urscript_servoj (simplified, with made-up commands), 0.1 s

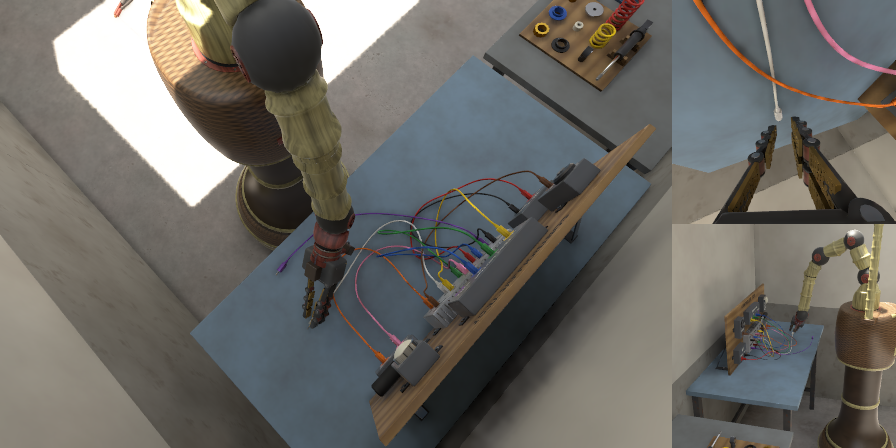R joints 3 28 80 62 55 -42 16, 585 -184 51, 47 -58 -67, 88 34 33, 24. Torso joints 416. Base. Camera 679 -134 1046, -25 12 -96, 55 83 -4
servoj([0.0600, 0.4870, 1.3916, 1.0830, 0.9606, -0.7303, 0.2731])
rq_move(209)
set_torso([0.416])
set_base([0.000, 0.000, 0.0000])

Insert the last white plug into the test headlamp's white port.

servoj([0.0604, 0.5249, 1.3974, 1.0514, 0.9359, -0.7398, 0.2895])
